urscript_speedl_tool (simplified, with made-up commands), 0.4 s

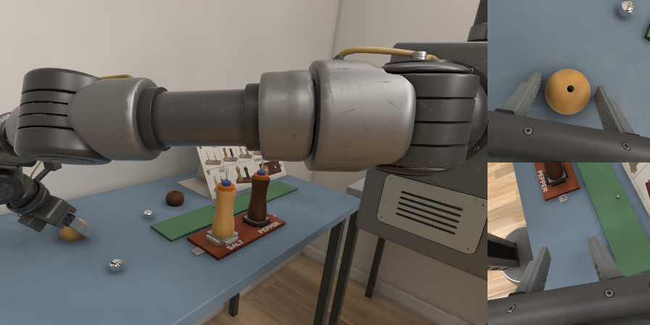R 257 230 929, -49 76 -43, -66 0 75, 52. L -361 369 618, 26 77 59, 91 0 -41, 72. Camera 392, 2 28 96, 100 -9 0

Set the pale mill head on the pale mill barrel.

right: speedl(in_tool([0.000, 0.000, 0.000, 0.00, 0.00, 0.00]), a=5)
right: rq_move(135)
left: speedl(in_tool([-0.004, -0.001, 0.005, 0.00, 0.00, 0.00]), a=5)
left: rq_move(88)
